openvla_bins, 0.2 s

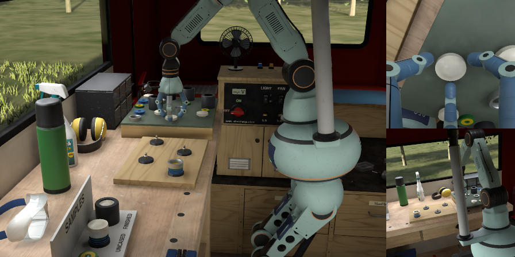R -81 -50 1747, 1 94 34, 7 -34 94, 53, tips 0 -35 146, 30 17 146, -30 17 146. Base. Camera 609, 0 -94 -33

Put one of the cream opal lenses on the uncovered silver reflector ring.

128 129 128 128 128 128 96 128 128 128 128 128 128 128 128 128 128 128 128
